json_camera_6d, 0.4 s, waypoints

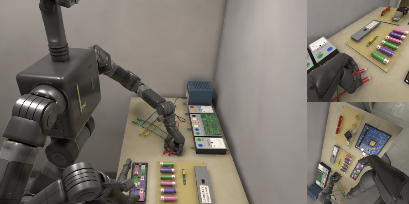R -64 237 731, 33 -22 92, 16 97 17, 96, tips 15 -12 123, 21 106 124, 4 106 125, -13 107 122, -28 104 102. L 87 254 1189, -30 93 22, -88 -36 32, 0, tips 17 -34 106, 19 -56 108, 7 -44 74, -10 -40 66, -21 -39 59. Base. Camera 835, 1 -85 -52
{"right": {"position": [-0.064, 0.237, 0.731], "rotation": [0.928, -0.094, -0.360, 0.165, 0.972, 0.170], "gripper": 0.096, "thumb": [0.015, -0.012, 0.123], "index": [0.021, 0.106, 0.124], "middle": [0.004, 0.106, 0.125], "ring": [-0.013, 0.107, 0.122], "little": [-0.028, 0.104, 0.102]}, "left": {"position": [0.087, 0.254, 1.189], "rotation": [-0.373, 0.095, -0.923, -0.877, -0.361, 0.317], "gripper": 0.000, "thumb": [0.017, -0.034, 0.106], "index": [0.019, -0.056, 0.108], "middle": [0.007, -0.044, 0.074], "ring": [-0.010, -0.040, 0.066], "little": [-0.021, -0.039, 0.059]}, "base": [0.000, 0.000, 0.000]}

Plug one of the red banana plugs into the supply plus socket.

{"right": {"position": [-0.064, 0.237, 0.731], "rotation": [0.928, -0.095, -0.360, 0.165, 0.972, 0.168], "gripper": 0.096, "thumb": [0.015, -0.012, 0.123], "index": [0.021, 0.106, 0.124], "middle": [0.004, 0.106, 0.125], "ring": [-0.013, 0.107, 0.122], "little": [-0.028, 0.104, 0.102]}, "left": {"position": [0.087, 0.255, 1.189], "rotation": [-0.373, 0.094, -0.923, -0.877, -0.360, 0.318], "gripper": 0.000, "thumb": [0.019, -0.039, 0.104], "index": [0.020, -0.049, 0.105], "middle": [0.007, -0.044, 0.069], "ring": [-0.010, -0.040, 0.061], "little": [-0.020, -0.039, 0.056]}, "base": [0.000, 0.000, 0.000]}
